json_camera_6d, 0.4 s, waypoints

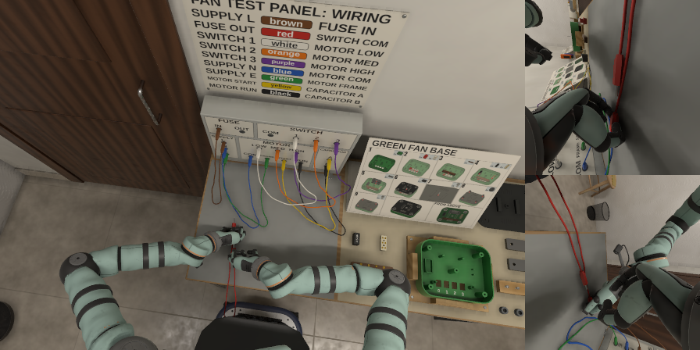R -57 230 1048, -4 -33 94, -100 6 -2, 10, tips 14 23 91, 14 56 92, 6 37 62. L -96 178 1157, 4 -33 94, -100 -5 3, 4, tips 14 -27 91, 15 -51 92, 5 -36 62. Base. Camera 1146, 0 -36 -93
{"right": {"position": [-0.057, 0.230, 1.048], "rotation": [0.052, 0.942, 0.331, -0.998, 0.061, -0.016], "gripper": 0.010, "thumb": [0.014, 0.023, 0.091], "index": [0.014, 0.056, 0.092], "middle": [0.006, 0.037, 0.062]}, "left": {"position": [-0.096, 0.178, 1.157], "rotation": [-0.036, 0.944, 0.328, -0.998, -0.048, 0.027], "gripper": 0.004, "thumb": [0.014, -0.027, 0.091], "index": [0.015, -0.051, 0.092], "middle": [0.005, -0.036, 0.062]}, "base": [0.000, 0.000, 0.000]}

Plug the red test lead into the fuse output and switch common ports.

{"right": {"position": [-0.058, 0.229, 1.049], "rotation": [0.053, 0.942, 0.330, -0.998, 0.061, -0.015], "gripper": 0.010, "thumb": [0.015, 0.023, 0.091], "index": [0.015, 0.056, 0.092], "middle": [0.006, 0.036, 0.062]}, "left": {"position": [-0.097, 0.178, 1.159], "rotation": [-0.038, 0.944, 0.328, -0.999, -0.049, 0.024], "gripper": 0.000, "thumb": [0.018, -0.046, 0.079], "index": [0.019, -0.032, 0.079], "middle": [0.005, -0.036, 0.059]}, "base": [0.000, 0.000, 0.000]}
